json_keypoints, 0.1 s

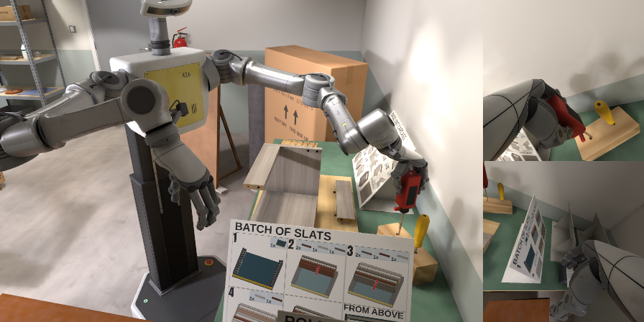R 649 -293 1107, -18 1 -98, 97 17 -17, 79, tips 11 3 134, 25 99 136, 7 99 135, -11 99 132. L 835 308 973, 3 4 -100, -51 -86 -5, 35, tips 15 -27 133, 27 -78 136, 5 -79 135, -11 -68 131. Base. Camera 1166 -596 1509, -68 58 -45, 66 75 -3
{"right": {"points": [670.0, -293.9, 1225.6, 600.5, -301.6, 1116.1, 697.0, -285.0, 1098.8], "thumb": [10.9, 3.2, 133.5], "index": [24.9, 98.8, 135.5], "middle": [6.5, 98.8, 135.5], "ring": [-11.3, 99.5, 131.5]}, "left": {"points": [831.5, 303.4, 1093.0, 820.9, 284.4, 971.9, 848.7, 331.9, 974.5], "thumb": [14.9, -27.4, 133.0], "index": [27.1, -78.4, 136.1], "middle": [5.4, -78.9, 135.4], "ring": [-10.6, -67.9, 130.6]}, "base": [0.0, 0.0, 0.000]}

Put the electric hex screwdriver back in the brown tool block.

{"right": {"points": [670.2, -294.0, 1225.4, 600.7, -301.5, 1115.9, 697.3, -285.1, 1098.6], "thumb": [11.0, 3.1, 133.3], "index": [24.9, 98.7, 135.5], "middle": [6.6, 99.2, 135.5], "ring": [-11.3, 100.1, 131.6]}, "left": {"points": [830.5, 304.5, 1102.1, 824.3, 292.1, 981.2, 844.4, 326.3, 983.2], "thumb": [24.9, -76.5, 107.9], "index": [21.7, -44.3, 123.1], "middle": [5.0, -58.7, 128.2], "ring": [-10.7, -64.9, 130.6]}}
